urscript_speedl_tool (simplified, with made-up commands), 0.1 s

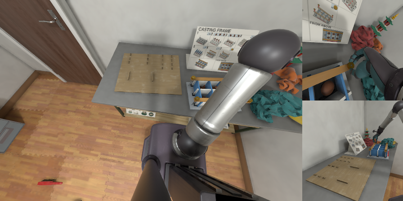R 618 553 445, -1 100 -1, 74 1 67, 17, tips 8 31 123, 24 62 125, 6 65 125, -10 42 57, -22 41 51. Base. Camera 672, 0 90 44, 100 0 0

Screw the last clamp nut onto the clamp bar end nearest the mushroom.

speedl(in_tool([0.002, 0.000, -0.006, 0.01, 0.01, 1.03]), a=5)
rq_move(252)
set_thumb([0.012, 0.002, -0.002])
set_index([0.000, 0.000, 0.000])
set_middle([0.000, 0.000, 0.000])
set_ring([0.000, 0.000, 0.000])
set_little([0.000, 0.000, 0.000])
set_base([0.000, 0.000, 0.00])
